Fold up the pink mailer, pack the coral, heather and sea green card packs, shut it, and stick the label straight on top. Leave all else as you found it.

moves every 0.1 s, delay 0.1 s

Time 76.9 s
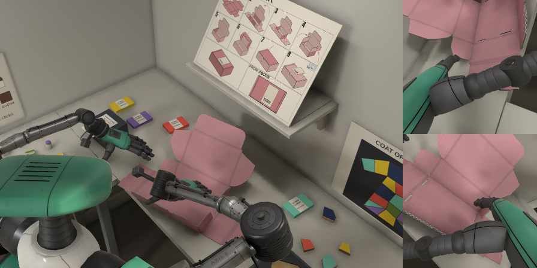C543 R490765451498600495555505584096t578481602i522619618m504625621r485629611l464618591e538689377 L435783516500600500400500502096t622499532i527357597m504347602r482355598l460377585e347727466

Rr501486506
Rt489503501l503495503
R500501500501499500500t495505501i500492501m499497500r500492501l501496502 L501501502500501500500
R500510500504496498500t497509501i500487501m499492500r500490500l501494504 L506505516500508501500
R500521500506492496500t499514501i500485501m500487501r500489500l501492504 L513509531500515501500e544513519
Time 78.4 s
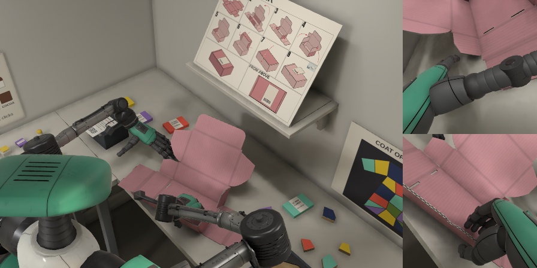C543 R490782452502600503546497589030t515524624i521567625m504569625r487568622l472574609e538698380 L454791532497600501406497534096t622499532i527357597m504347602r482355598l460377585e387732476

Rt501507498i500497499m500497499l500498500 L500500500
Rt502519494i500491497m500493498
Rt500500501i500497500m500496500r500495500l500495500
R500500500t499491503i500500502l500495500
Ri500507502m500498501r500495500l500494500
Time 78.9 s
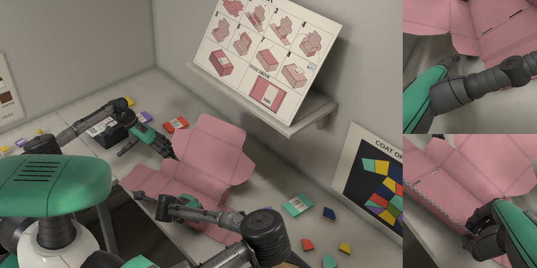C543 R490782452502600503546497589006t516540621i521558623m504563624r487566622l472568609e538698380 L454791533497600501406497534096t622499532i527357597m504347602r482355598l460377585e387732476

Rm500496501r500495500l500494500
Rr500495500l500494500
Ri500501500m500495500r500495500l500494500
Rm500495500r500494500l501494500
Rm500495500r500494500l501494500
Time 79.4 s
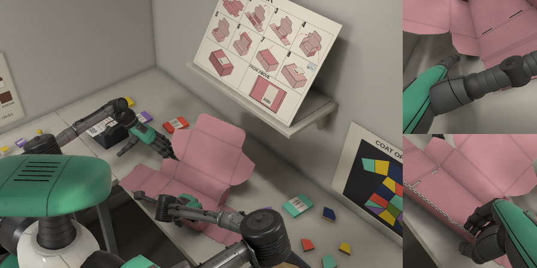C543 R490782452502600503546497588020t515527625i521565625m504559625r487558622l472558610e538698380 L453791533497600501406497534096t622499532i527357597m504347602r482355598l460377585e387732476

Rm500495500r500495500
Rt500507499i500498499m500499499r500501500l500502500
Rt502524493i500488497m500495497r500502500l500503500
Rt504538483i499480493m501491495
Rt506538478i499479491m501489494r500499500l500500499
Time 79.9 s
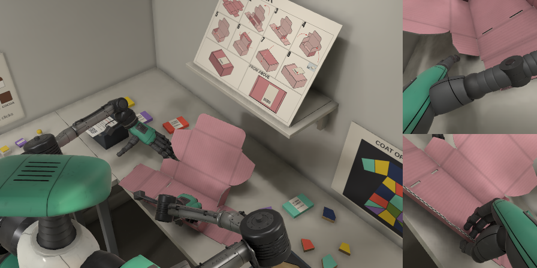C543 R490782452502600503546497589002t516539622i521557623m504553625r487554622l473556610e538698380 L453791533497600501406497534096t622499532i527357597m504347602r482355598l460377585e387732476

Rt504531482i499485493m501486493r500499500l500499500
Rt504531482i499484492m501484492r500498500l500498500
R500501500i500483492m501483492r500498500l500498500
Rt505531482i501482492r500498500l500498500
R501502500l500498500
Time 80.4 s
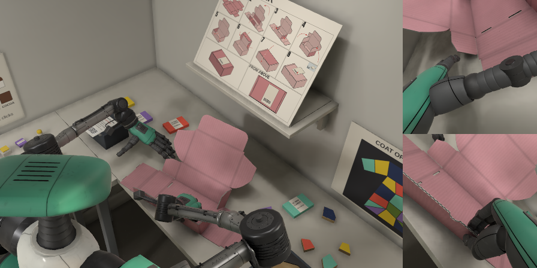C543 R490782452502600503546496589000t516542621i520555623m504553625r487552622l472554609e538698380 L453791533497600501406497534096t622499532i527357597m504347602r482355598l460377585e387732476

R500503500t501533481i493484493
R500504500
R500506500
R500510500
R501513501497500501500
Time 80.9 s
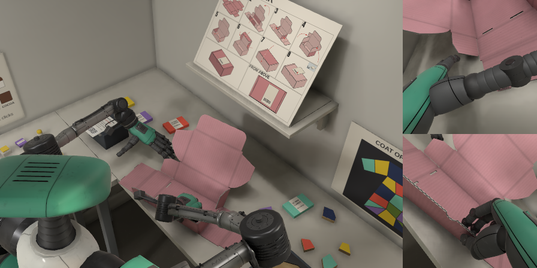C543 R491782452502600504547496588000t520541622i528553623m506551625r487551622l472552609e538698380 L453791532497600501406497534096t622499532i527357597m504347602r482355598l460377585e387732476

R501515502495500502500t502535479i492486494m499488494r500499500
R503517504493500504500
R503518504491500504500
R503518503491500504500i497484492r501496498e497503506
R502518502493500504500e497503506
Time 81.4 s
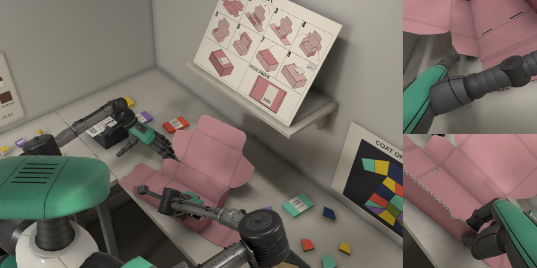C543 R492782454499600496547504588000t518542621i523554624m508552625r487551622l472552609e538698380 L453791532497600501406497534096t622499532i527357597m504347602r482355598l460377585e388732475

R501518500495500503500
Ri492487493
hold
hold
Ri499485493r500497498
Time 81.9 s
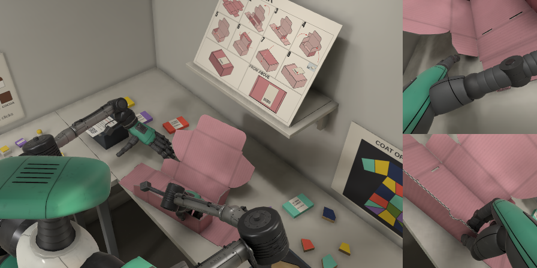C543 R492783455496600493546508588000t518541621i519553622m507551624r488549621l472552609e538697381 L453791532497600501406497534096t622499532i527357597m504347602r482355598l460377585e387732476

L500501500500499501500
R501514498 L495500490500495502500
R501513498 L489499477500490502500
R501512498 L484498468501487502500
L483495462501486503500e442493489
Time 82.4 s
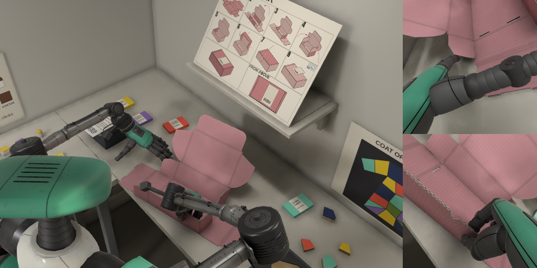C543 R492783455496600492546509589000t518540621i518552622m507551624r487549620l472552609e538697381 L450790526494600501403494525096t622499532i526357597m504347602r482355598l460377585e377734475

L485492457500487505500i502499500
L489488456500490506500i503500501
L494487458500492506500i504501501
L502487460499491504500i504502501
R501512498 L509491460499489502500i504496494
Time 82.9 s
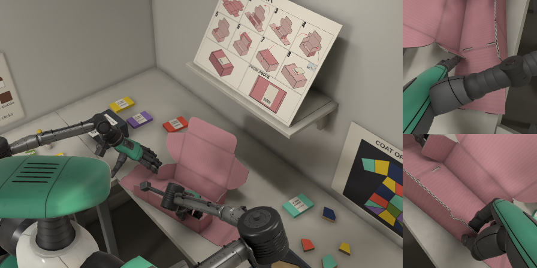C543 R492783455496600492546509589000t518541621i518552622m507551624r487549621l472552609e538697381 L443785503485599501401485503096t622499532i528359600m504347602r482355598l460377585e352728469

L516498461499486498500i503495493
L523504464500484496500i500494493
L529509469500482495500i497495493
L533510476500483496500i497495493m501499500
L533512486499485498500i498498498m502501503
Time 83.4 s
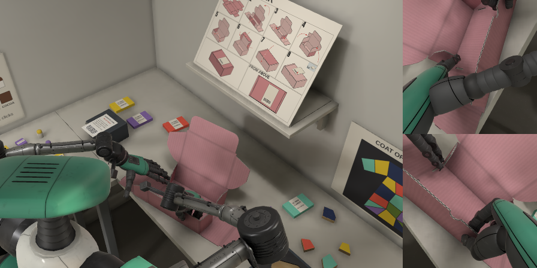C543 R492783455496600492546509589000t518541621i518552622m507551624r487549621l472552609e538697381 L453786486490600499403490478096t622499532i528355595m503347602r482355598l460377585e351729467

L530512495499489499500i500499499m503502503e525514507
L522510500499494500500i500501501m504501502
L512506503500497500500i500503503m503499499
L505503502i500503503m500497495
Lm497495492
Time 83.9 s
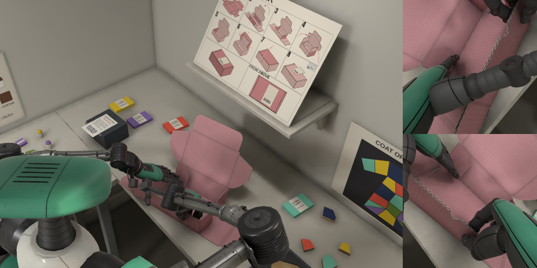C543 R492783455496600492546509589000t518541621i518552622m507551624r487549621l472552609e538697381 L463790484492600497407491464096t622499532i527356596m508348604r482355598l460377585e360735470

Lm494494492
Lm492494492
L501501502m492495492
Lm496495492
Lm501495492
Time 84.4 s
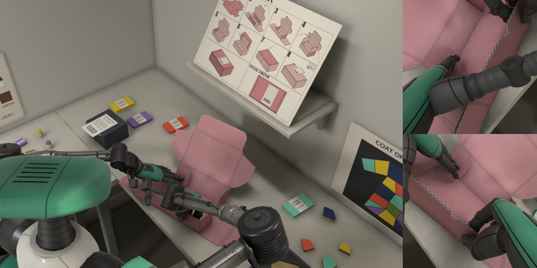C543 R492783455496600492546509589000t518541621i518552622m507551624r487549621l472552609e538697381 L464790484492600497407491464096t622499532i527357597m499342595r482355598l460377585e360735470

Lm507495492
Lm512499498
L502502502m513502503
Lm510505506
Lm501506508
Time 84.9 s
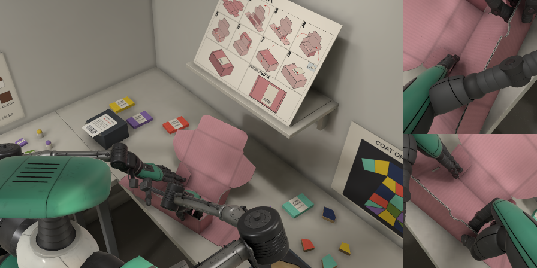C543 R492783455496600492546509589000t518541621i518552622m507551624r487549621l472552609e538697381 L464790484492600497407491464096t622499532i527357597m514341594r482355598l460377585e361735470

Lm491509512
Lm485514515
Lm485515514
Lm486510508
L498501500500501500500m491499498
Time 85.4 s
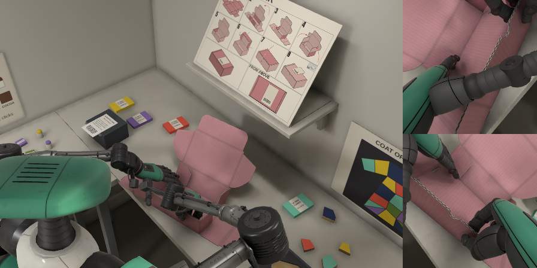C543 R492783455496600492546509589000t518541621i518552622m507551624r487549621l472552609e538697381 L464790484492600497407492464096t622499532i527357597m498358612r482355598l460377585e360735470

L495500498500502501500m499488488
L487494493499505501500m510485485
L479487489499508500500m515486484
L474477491500513500500m515489483
L474466498500517500500m508498497
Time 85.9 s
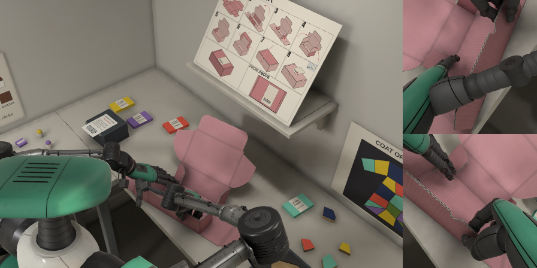C543 R492783455496600492546509589000t518541621i518552622m507551624r487549621l472552609e538697381 L456785480492600498403492475096t622499532i527357597m509340592r482355598l460377585e352730468

L473464506500519500500m498505507
L469471512499520500500m494507511
L465482514499521500500m494505508
L461492516499521499500
L460498517499520499500
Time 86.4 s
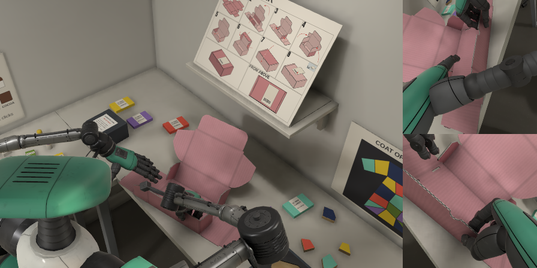C543 R492783455496600492546509589000t518541621i518552622m507551624r487549621l472552609e538697381 L441773484493600501400493507096t622499532i527357597m505345600r482355598l460377585e342721464

L460500517500520499500
L463503514500520499500m500500499
L466508511499521499500
L470515505499520500500m500498497
L474522500499520500500m500496495
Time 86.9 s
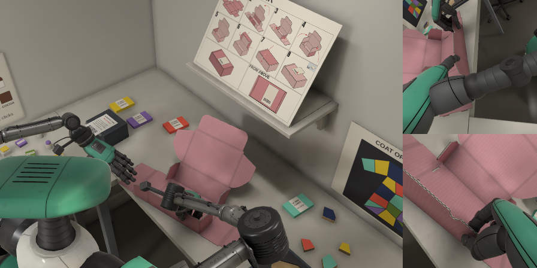C543 R492783455496600492546509589000t518541621i518552622m507551624r487549621l472552609e538697381 L422775490496600502409496541096t622499532i527357597m505348604r482355598l460377585e334715459

L483529495499516500500
L495534493500511500500
L508532497500506501500m500499498
L517525505500502501500
L523514516501500501500
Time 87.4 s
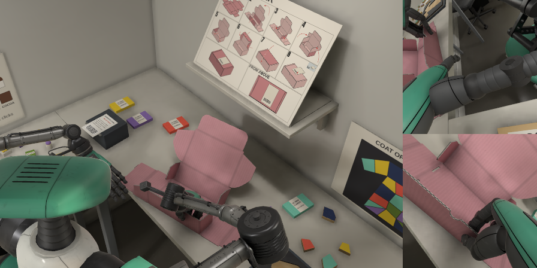C543 R492783455496600492546509589000t518541621i518552622m507551624r487549621l472552609e538697381 L419790489497600502420496559096t622499532i527357597m505347603r482355598l460377585e337720460

L525506524502500501500m500497496e524515516
L528500526505500500500
L530499523508500500500
L533499517510500499500m500498497r498500499
L535499513510501498500r496499498
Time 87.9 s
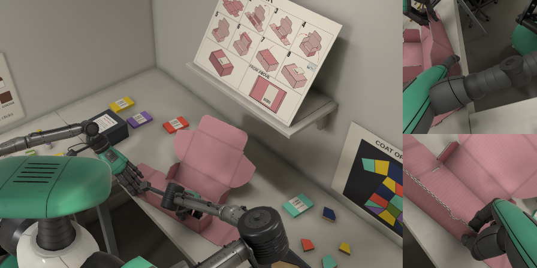C543 R492783455496600492546509589000t518541621i518552622m507551624r487549621l472552609e538697381 L432791499496599510420491559096t622499532i527357597m505346601r484355598l460377585e347726466

L536501509509502496500r495499497
L536503508508503496500r495498496
L534505503505504496500m498494492r500499500
L532505496502504496500m497494492r503500502
L525505487500504497500m497494492
